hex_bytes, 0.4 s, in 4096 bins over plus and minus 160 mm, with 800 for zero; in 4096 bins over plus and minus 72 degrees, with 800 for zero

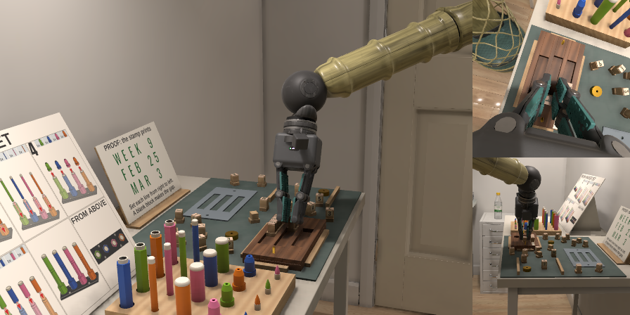R 91 400 1018, -15 91 -40, -93 0 35, 14. Camera 1236, -1 27 96, 100 3 0

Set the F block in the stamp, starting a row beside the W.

7FA7FF802800800800D9E
